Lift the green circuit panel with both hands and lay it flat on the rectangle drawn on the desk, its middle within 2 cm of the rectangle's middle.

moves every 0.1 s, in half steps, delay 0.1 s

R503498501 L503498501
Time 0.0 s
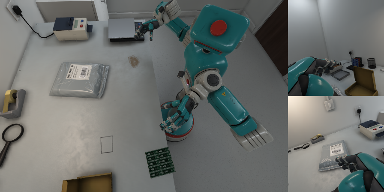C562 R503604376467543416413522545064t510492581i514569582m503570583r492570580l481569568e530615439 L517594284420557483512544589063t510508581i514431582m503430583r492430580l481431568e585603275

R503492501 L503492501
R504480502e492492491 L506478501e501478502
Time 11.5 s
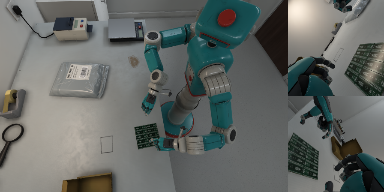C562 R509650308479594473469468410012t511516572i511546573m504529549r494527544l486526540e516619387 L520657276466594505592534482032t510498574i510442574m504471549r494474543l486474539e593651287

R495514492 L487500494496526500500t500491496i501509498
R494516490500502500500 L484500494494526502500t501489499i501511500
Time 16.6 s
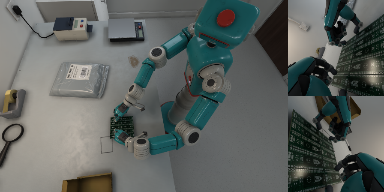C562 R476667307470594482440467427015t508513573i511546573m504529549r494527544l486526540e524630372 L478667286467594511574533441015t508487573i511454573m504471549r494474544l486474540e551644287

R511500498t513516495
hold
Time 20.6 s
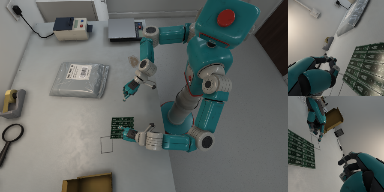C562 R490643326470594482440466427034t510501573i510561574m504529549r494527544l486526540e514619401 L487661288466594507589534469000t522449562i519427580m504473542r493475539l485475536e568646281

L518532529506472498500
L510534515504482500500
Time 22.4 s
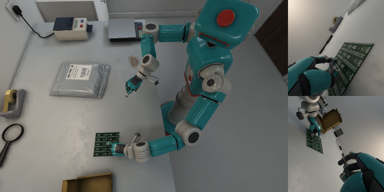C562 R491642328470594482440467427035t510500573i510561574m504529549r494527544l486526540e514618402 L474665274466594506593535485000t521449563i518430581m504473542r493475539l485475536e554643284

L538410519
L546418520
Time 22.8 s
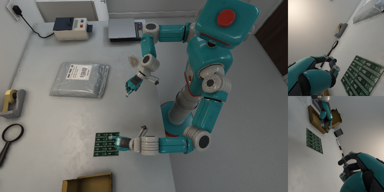C562 R491642328470594482440467427035t510500573i510561574m504529549r494527544l486526540e514618402 L482648277465594506593535486000t522449562i519428580m504473542r493475539l485475536e562638277

L514486508
hold
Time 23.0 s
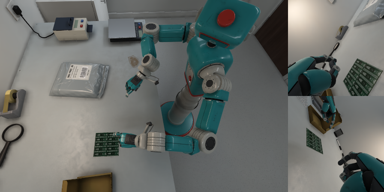C562 R491642328470594482440467427035t510500573i510561574m504529549r494527544l486526540e514618402 L485645279465594506593535486000t522449562i519428580m504473542r493475539l485475536e563637277

hold
hold
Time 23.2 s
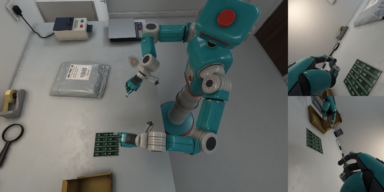C562 R491642328470594482440467427035t510500573i510561574m504529549r494527544l486526540e514618402 L485645278466594506593535486000t522449562i519428580m504473542r493475539l485475536e563637277

hold
hold
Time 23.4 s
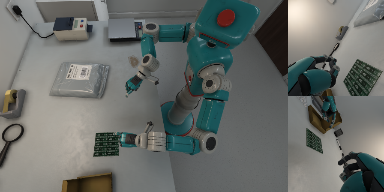C562 R491642328470594482440467427035t510500573i510561574m504529549r494527544l486526540e514618402 L485645278465594506593535486000t522449562i519428580m504473542r493475539l485475536e563637277

hold
hold
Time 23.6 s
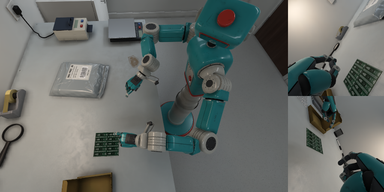C562 R491642328470594482440467427035t510500573i510561574m504529549r494527544l486526540e514618402 L485645278466594506593535486000t522449562i519428580m504473542r493475539l485475536e563637277

hold
hold
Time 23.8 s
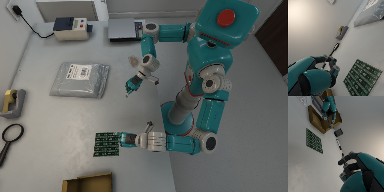C562 R491642328470594482440467427035t510500573i510561574m504529549r494527544l486526540e514618402 L485645278466594506593535486000t522449562i519428580m504473542r493475539l485475536e563637277

done
